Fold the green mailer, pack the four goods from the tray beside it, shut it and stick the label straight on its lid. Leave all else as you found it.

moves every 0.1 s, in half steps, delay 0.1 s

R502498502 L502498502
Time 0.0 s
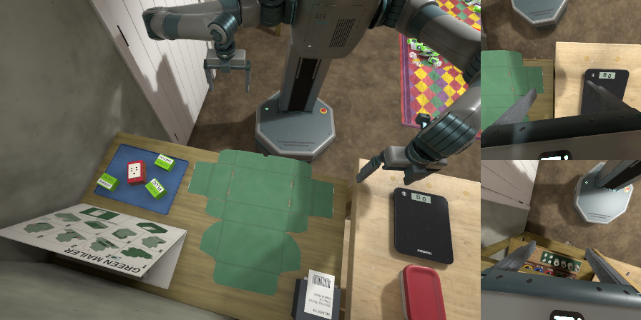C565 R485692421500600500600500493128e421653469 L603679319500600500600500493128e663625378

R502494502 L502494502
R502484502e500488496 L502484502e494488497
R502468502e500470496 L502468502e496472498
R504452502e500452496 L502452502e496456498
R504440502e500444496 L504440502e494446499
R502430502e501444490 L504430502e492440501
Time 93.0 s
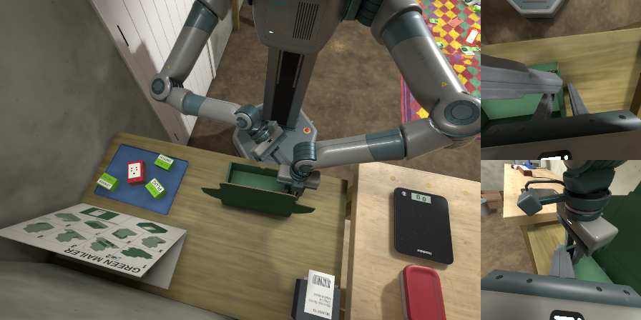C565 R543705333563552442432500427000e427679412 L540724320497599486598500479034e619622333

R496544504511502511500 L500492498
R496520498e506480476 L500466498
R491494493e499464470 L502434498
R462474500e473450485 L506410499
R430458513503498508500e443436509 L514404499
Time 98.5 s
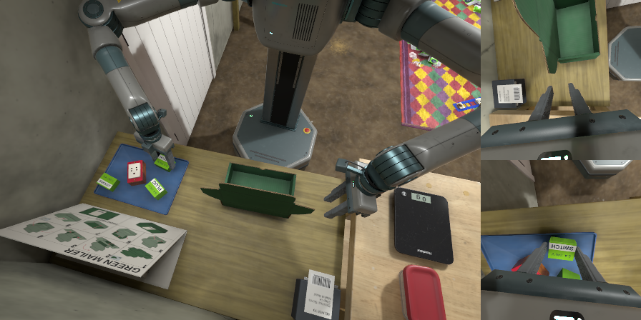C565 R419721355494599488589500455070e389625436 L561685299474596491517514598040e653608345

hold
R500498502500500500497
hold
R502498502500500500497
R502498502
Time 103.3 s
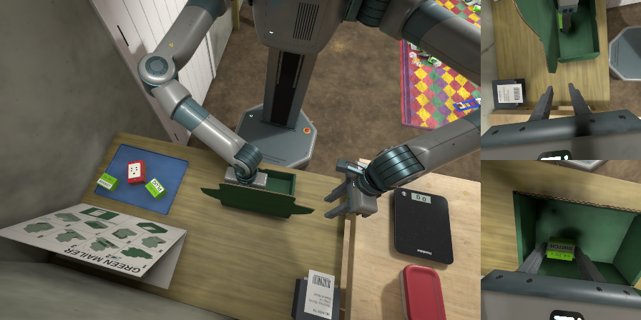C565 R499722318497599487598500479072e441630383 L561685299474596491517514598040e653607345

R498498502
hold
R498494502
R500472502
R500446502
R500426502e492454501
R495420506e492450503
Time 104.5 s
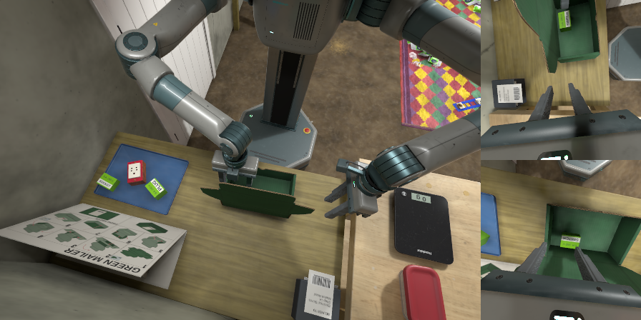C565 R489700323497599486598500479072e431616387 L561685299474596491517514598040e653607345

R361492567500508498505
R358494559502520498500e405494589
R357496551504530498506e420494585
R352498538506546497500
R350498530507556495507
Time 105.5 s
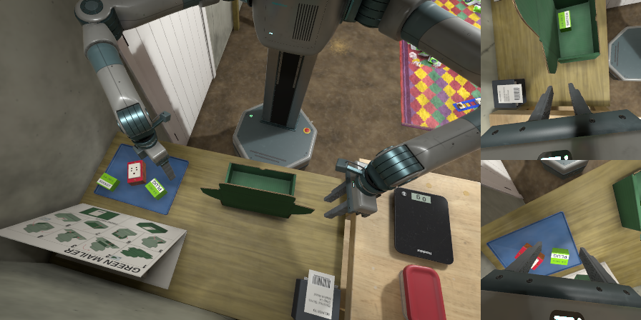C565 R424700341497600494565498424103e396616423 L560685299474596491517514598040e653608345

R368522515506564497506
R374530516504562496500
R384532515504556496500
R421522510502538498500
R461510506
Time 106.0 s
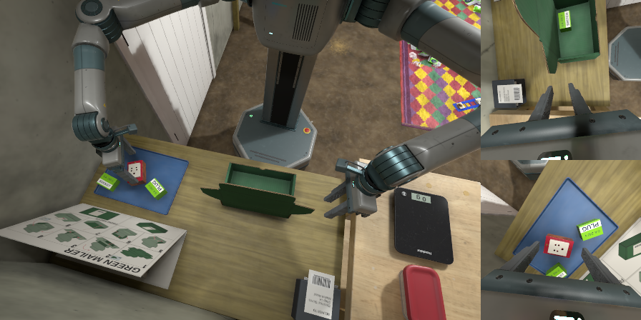C565 R395706344500600500522500402109e393620429 L560685299474596491517514598040e653608345

hold
hold
hold
hold
hold
R502496502
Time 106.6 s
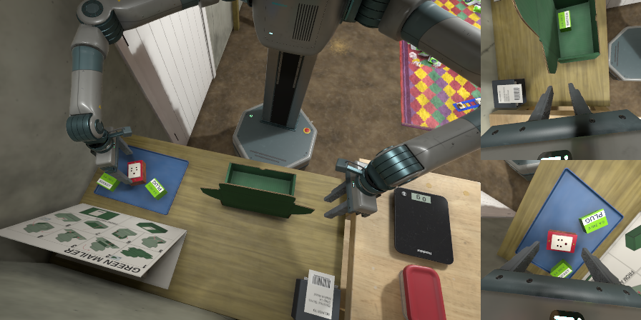C565 R392707345500600500518500402109e393621429 L560685299474596491517514598040e653608345

R504496500
hold
hold
hold
R504524502
R506548503
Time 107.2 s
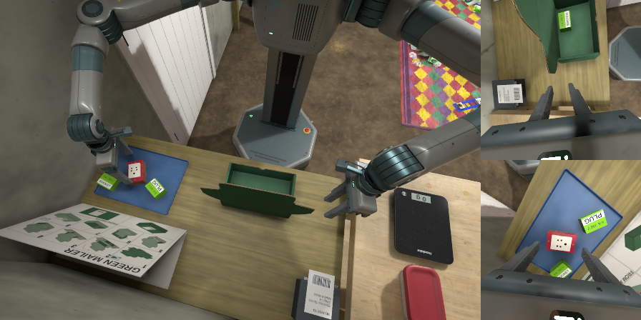C565 R393706344500600500518500402109e393621429 L560685299474596491517514598040e653608345

R506560505
R504554502
R502546502
R502542502
R502526502
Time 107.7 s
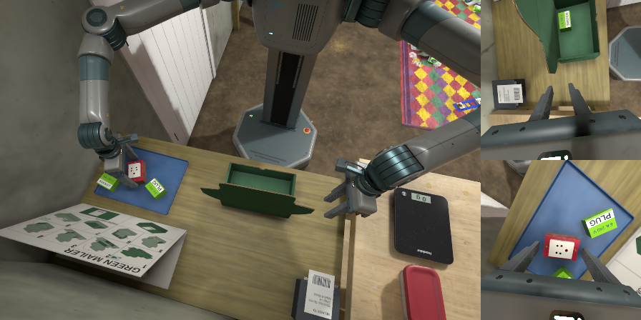C565 R393718345500600500518500402109e394626427 L560685299474596491517514598040e653608345

R502512502500500500497
hold
R500498502500500500497
hold
R502498502500500500497
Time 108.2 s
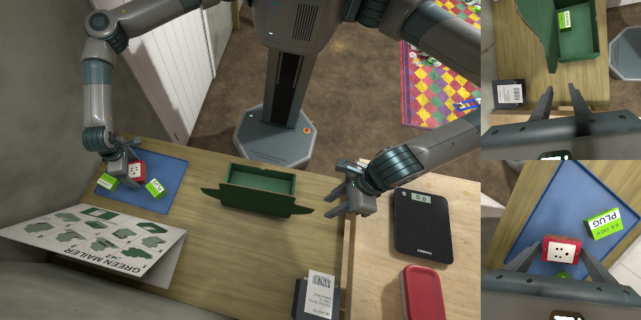C565 R393721345500600500518500402103e394628427 L560685299474596491517514598040e653608345

hold
R502498502500500500497
hold
R500498502500500500497
hold
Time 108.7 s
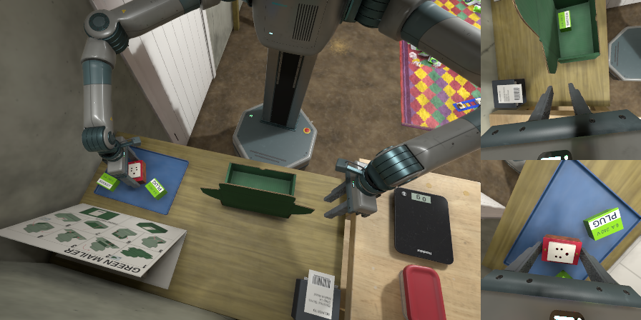C565 R393721345500600500518500402097e394628427 L560685299474596491517514598040e653608345

R502496502500500500497
hold
R502496502500500500497
R500498502
R500498502500500500497
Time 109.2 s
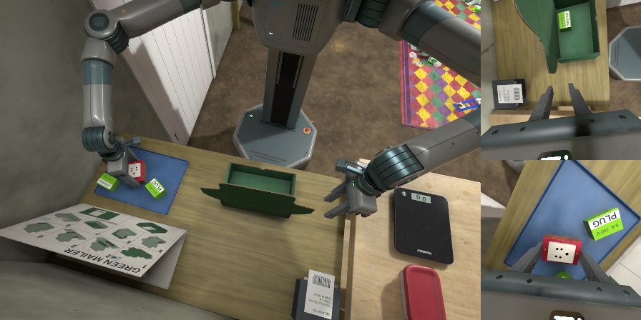C565 R393721345500600500518500402088e394628427 L560685299474596491517514598040e653608345

hold
R502498502498500500497
hold
hold
hold
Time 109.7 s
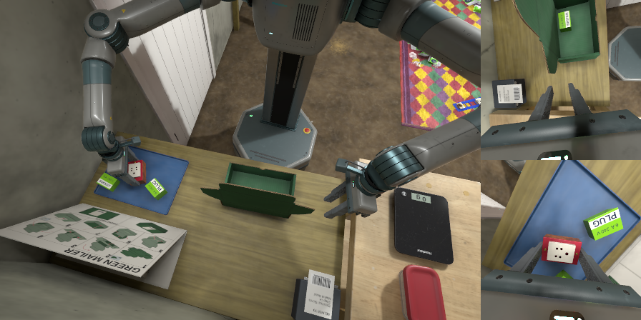C565 R393721345500600500518500402086e394628427 L560685299474596491517514598040e653608345

R502494500
R502472500e503482492
R504444500
R518424502500492500500
R538418504502482500500
R568416501502468500500
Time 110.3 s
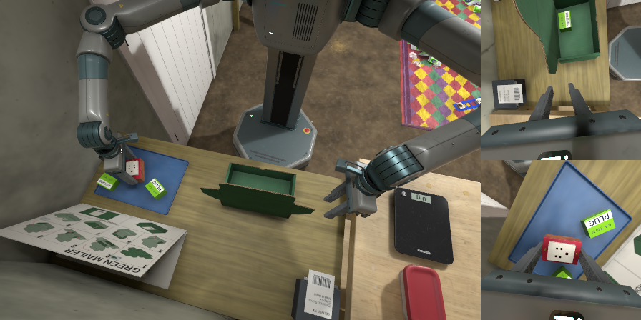C565 R394714344500600499519499402086e393624428 L560685299474596491517514598040e653608345

R595418499500456500500
R619432499500446500500
R633450499500438500500
R645470498502432500500
R651484498502428498500e536488443
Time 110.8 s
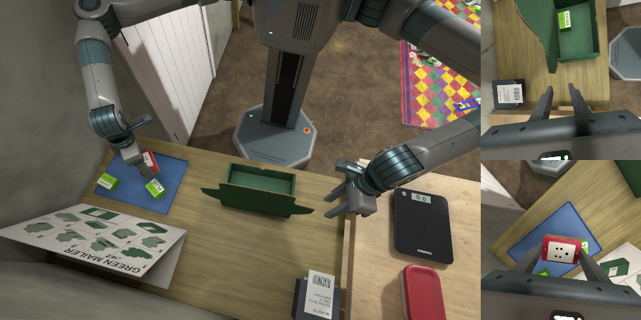C565 R415698344500600500551500414086e394616426 L561685299474596491517514598040e653608345

R653494499500428498500e540488440
R653496497500432498500e547492434
R649498496500438500500
R645500492500446500500
R638502489500454498500
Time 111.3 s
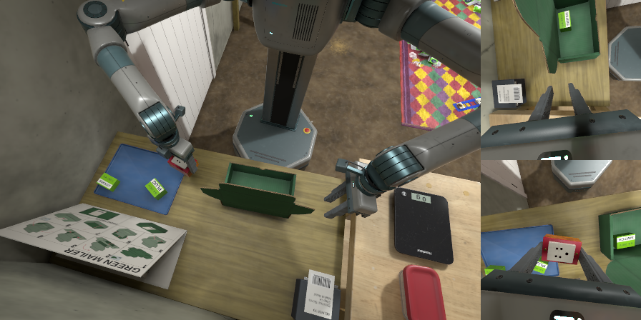C565 R448696343500600500588500452086e403613413 L561685299474596491517514598040e653608345

R632504487500464498500
R624506482500474498500
R621506479498484500500
R615508477498492500500e581506433
R611510476
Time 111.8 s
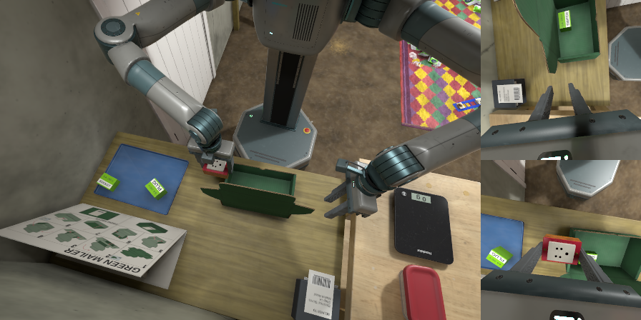C565 R478698338500600500597500477086e418615397 L561685299474596491517514598040e653608345

R609510474
R601508476500500498500
R570506485
R533502493
hold
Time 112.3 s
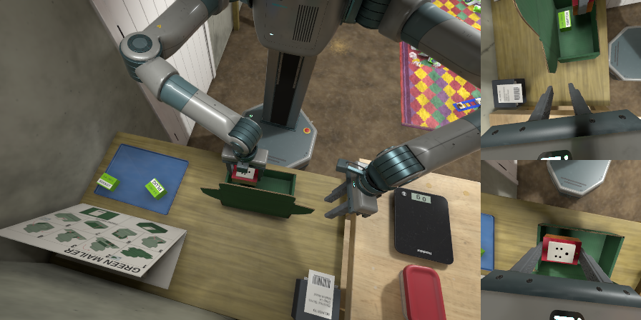C565 R501700333500600501598500479086e435617385 L561685299474596491517514598040e653608345

hold
hold
hold
hold
R500522504
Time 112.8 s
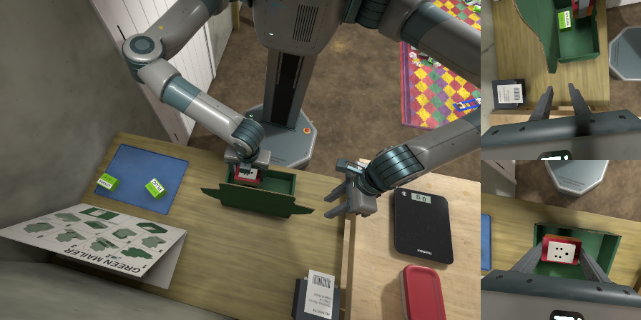C565 R502701332500600500598500479086e436617385 L561685299474596491517514598040e653608345

R500548504
R498568504
R500570502
R498564502
R500558504
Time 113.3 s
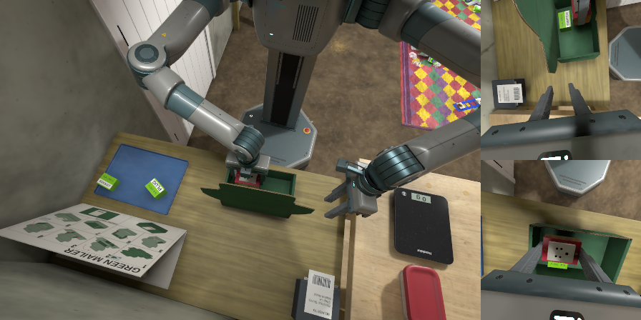C565 R502711332500600500598500479086e437623384 L561685299474596491517514598040e653608345

R498546504
R500536504
R498520502
R500508502500500500510
R500500502500500500509
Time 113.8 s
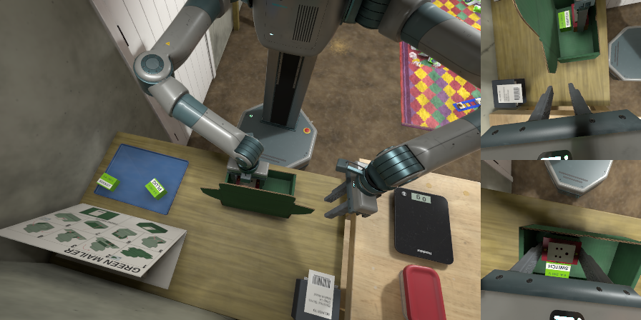C565 R502721332500600500598500479086e438630384 L561685299474596491517514598040e653608345

hold
hold
R498494504
R498470504
R498442502
R500424502
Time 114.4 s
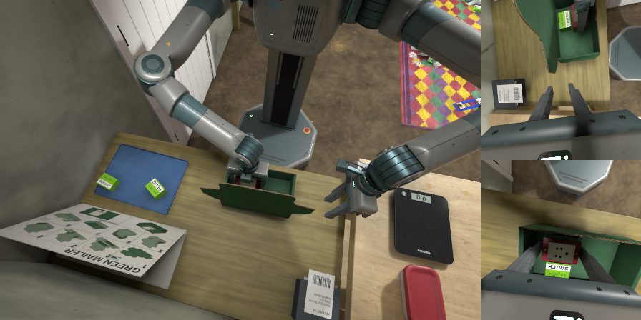C565 R502720332500600501598500479095e438629384 L561685299474596491517514598040e653608345

R494418503
R470418515
R435422526
R396444536e418458554
R364468539e403472571
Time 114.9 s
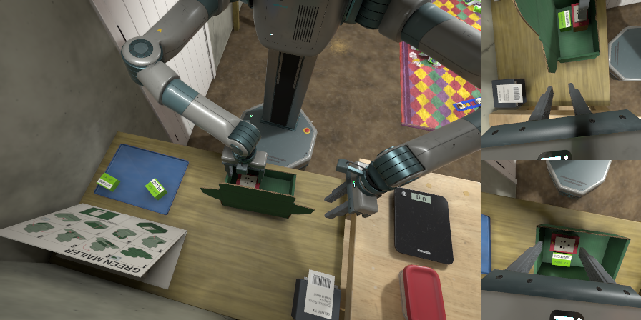C565 R497703334500600500598500479095e432619387 L561685299474596491517514598040e653608345

R348486536500506500500e402488577
R345490527500514502497
R347494520500528502500
R350498514500542504500
R353498504500558504497
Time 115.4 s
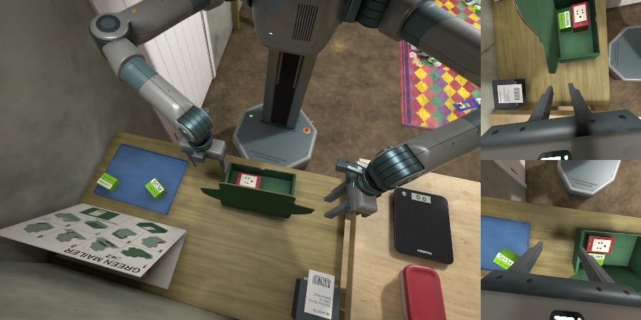C565 R465699341500600500596500471092e410615404 L561685299474596491517514598040e653608345

R354500496498568504500
R356500492498574504497
R356500492497576506500e474500536
R356500492497576506497e481498526
R356500492497576506500
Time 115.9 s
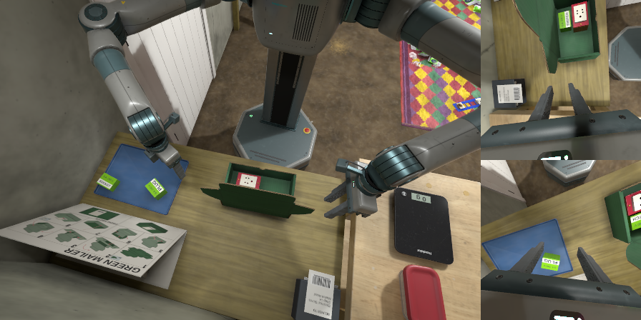C565 R433699340497600500570502428086e400616417 L561685299474596491517514598040e653608345

R358500490497576506497
R358504492497576506500
R360508493497574506497
R362512493497574506500
R366516493497572506497
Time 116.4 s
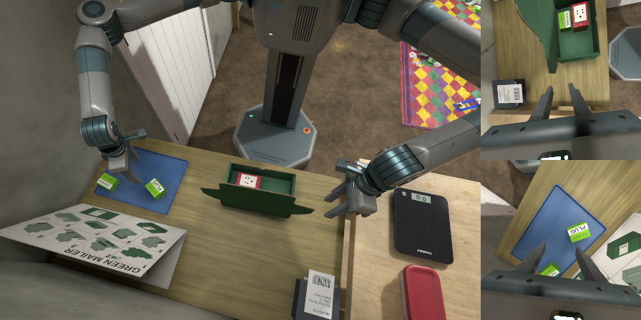C565 R401700338494600501517502402077e397617421 L561685299474596491517514598040e653608345

R370522494497570506500
R380522495497566506497
R388524493497560506500
R416518496498546504497
R454510498500526504500
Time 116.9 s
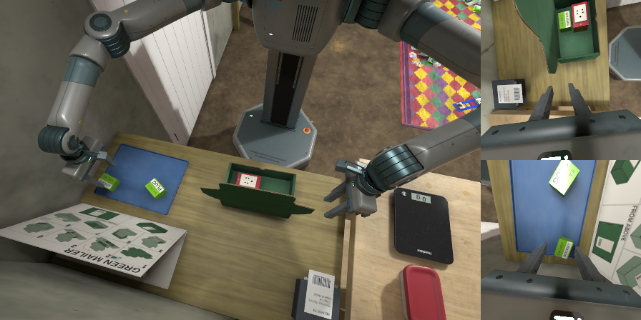C565 R372705336493600504465501406071e402623415 L560685299474596491517514598040e653608345

hold
R500498502
hold
R502498502
hold
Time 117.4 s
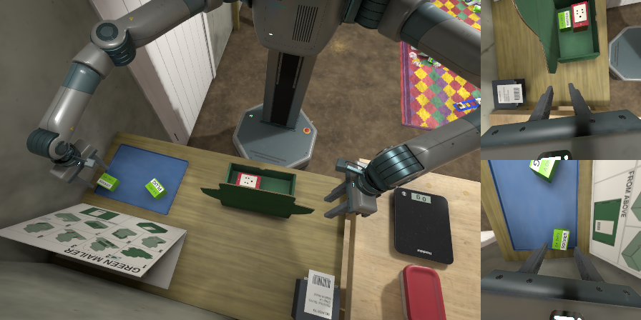C565 R366706336492600505454500411068e405626411 L561685299474596491517514598040e653608345

hold
R508534503
R510566503500502500500
R510584505
R504570502
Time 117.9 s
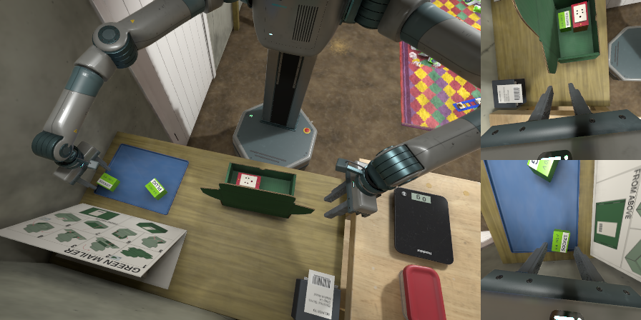C565 R366712336492600505454501411068e406629410 L561685299474596491517514598040e653608345

R504542504
R504518504498500500497
hold
R502498504500500500497
hold
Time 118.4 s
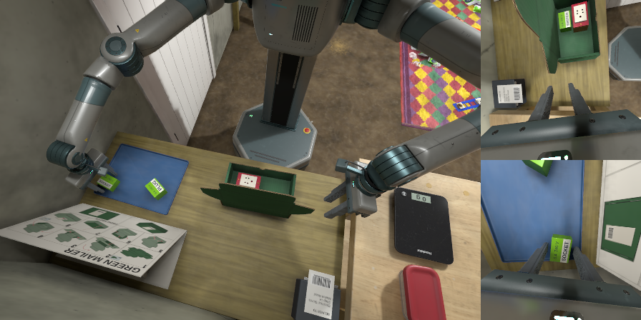C565 R367721336492600504453500412065e407634409 L560685299474596491517514598040e653608345

R502498502500500500497
hold
R502496504498500500497
hold
R502496504500500500497
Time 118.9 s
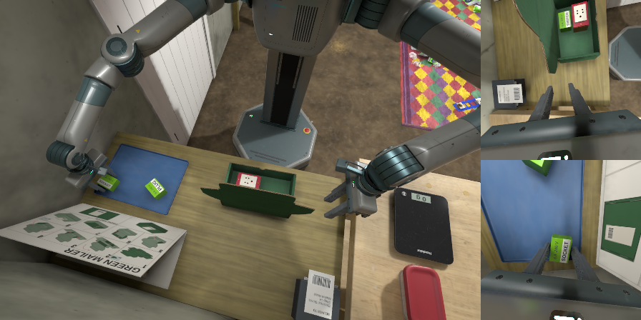C565 R367722336492600504453500412056e408634408 L560685299474596491517514598040e653608345

hold
R504498502500500500497
hold
R504496504500500502497
hold
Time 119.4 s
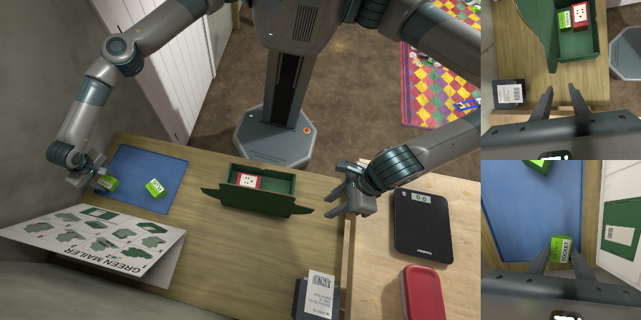C565 R367721336492600504453500412050e408634408 L561685299474596491517514598040e653608345

R502496504500500500497
R502498504
hold
hold
R502492504
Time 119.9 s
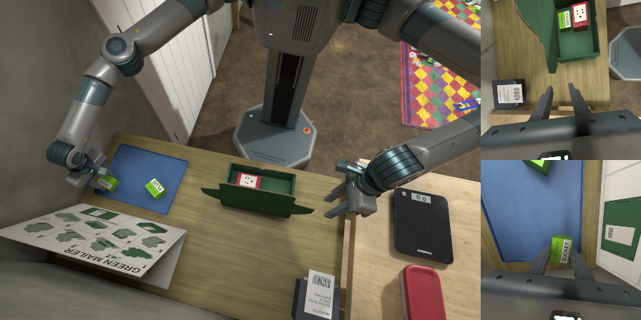C565 R367721336492600505453500412046e408634408 L560685299474596491517514598040e653608345

R504468504
R508440503500496500500
R526422502500486500500
R550416505500472500500e471438531
R584420504500454500500
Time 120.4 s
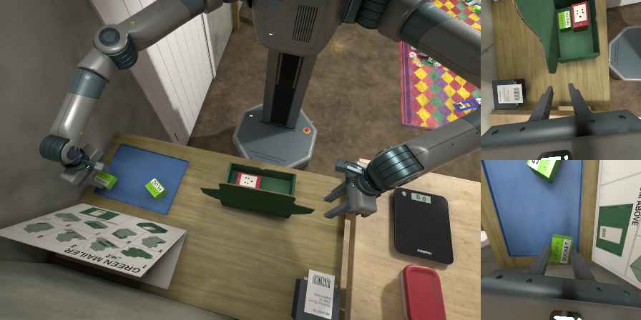C565 R369712336492600504458500409046e405629411 L560685299474596491517514598040e653608345

R612424505500440500500
R630438504500430500500
R638450505500426498500
R642468504500422498500
R644482504500422498500
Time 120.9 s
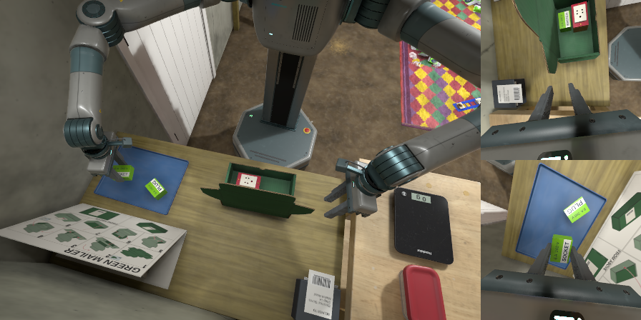C565 R394698336490599499505500400046e398616421 L561685299474596491517514598040e653608345

R648492504500420498500
R648496504502420498500
R648498504502420498500e523494466
R646498504500420500500e528492460
R646498504500422498500
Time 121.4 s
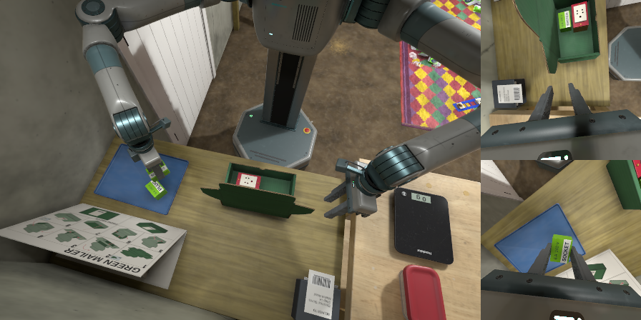C565 R427696336492600494562500421046e399614419 L561685299474596491517514598040e653608345

R644498502500426498500
R641498497500434498500
R637500493500442500500
R632500489500452500500
R628502482500462498500e569502428
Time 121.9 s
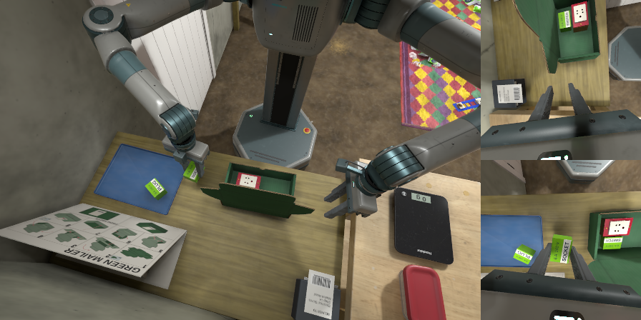C565 R458697335496600491593500464046e407613408 L561685299474596491517514598040e653608345

R623504476500474498500
R619504469500484498500
R616506465
R614506461
R614506461
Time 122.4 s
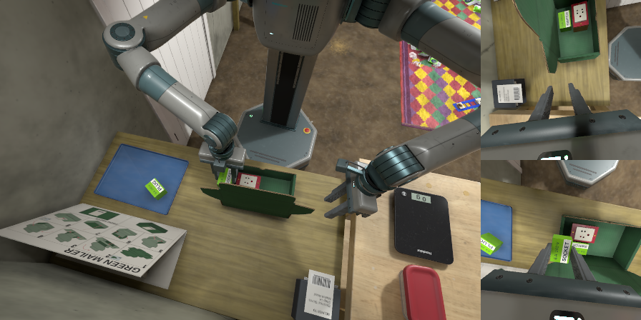C565 R485698328498600491598500479046e423614393 L561685299474596491517514598040e653608345

R612506461
R612506461
R610506460
R612504461
R606504464
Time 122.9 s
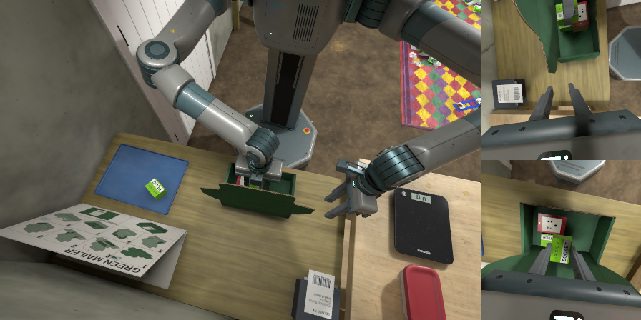C565 R511700318498600492598500479046e445617380 L561685299474596491517514598040e653608345

R573502475
R535500489
hold
hold
hold
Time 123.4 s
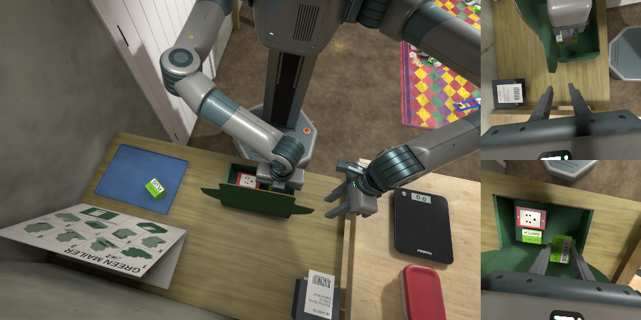C565 R523700314498600491598500479046e460619375 L561685299474596491517514598040e653608345

hold
hold
R498524502
R498548504
R496568504
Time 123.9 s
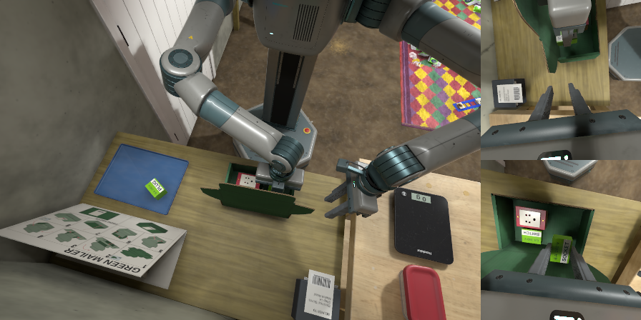C565 R523703314498600491598500479046e460619375 L561685299474596491517514598040e653608345

R498570504
R498566502
R500558502
R498546504
R500536504
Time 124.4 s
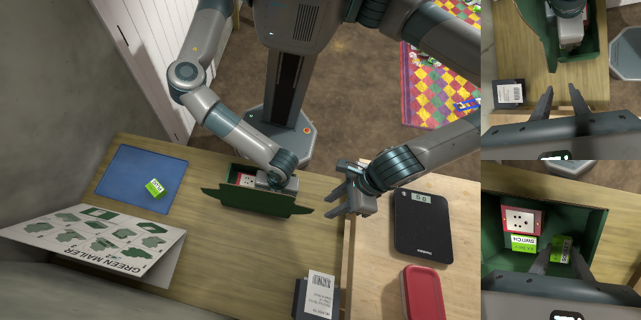C565 R522718314498600491598500479046e461629375 L561685299474596491517514598040e653608345

R498520504
R500508502500500500509
hold
hold
hold
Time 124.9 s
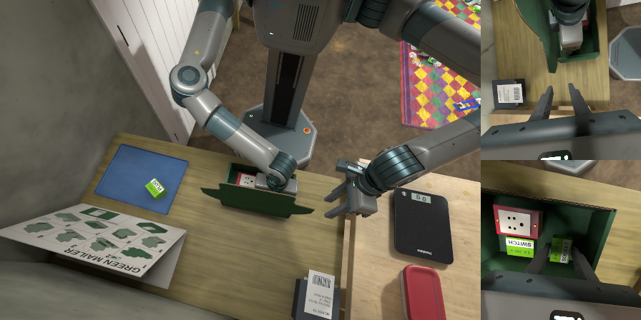C565 R522722314498600491598500479055e462632375 L561685299474596491517514598040e653608345

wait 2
R498492504
R498470502
R498444502e500464496
R500426502
R495420506
R476418516
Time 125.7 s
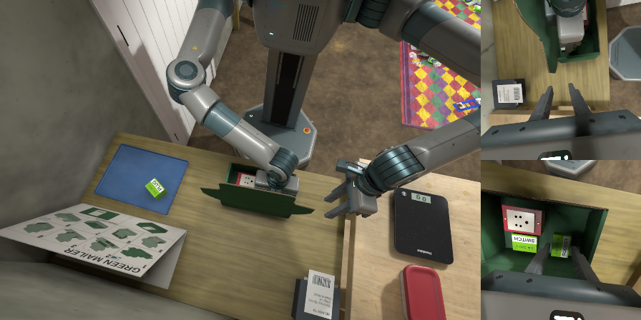C565 R522714314498600491598500479055e461626375 L561685299474596491517514598040e653608345

R447420529
R408442541
R377468550
R358488555
R352494556
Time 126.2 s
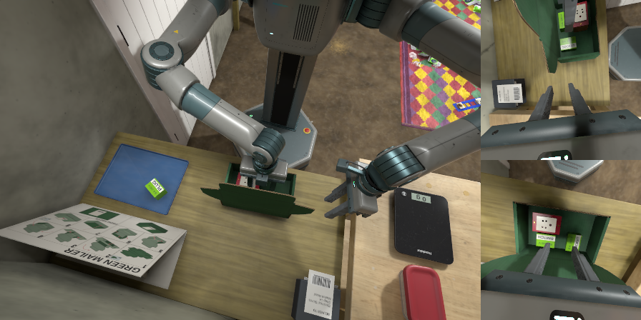C565 R509700320498600491598500479055e445617380 L561685299474596491517514598040e653608345

R354494554
R354494554502502500503e390492578
R355494546502506500500e400492581
R352496538502512500505e412494578
R351498524504520500500
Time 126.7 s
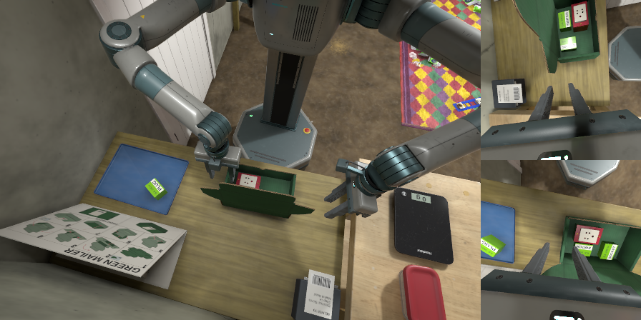C565 R476699332499600491598499478058e418615397 L561685299474596491517514598040e653608345

R350498510504530498508
R350502496506540499500
R349504483506548497507
R356510476508550497500
R362518475506548497506
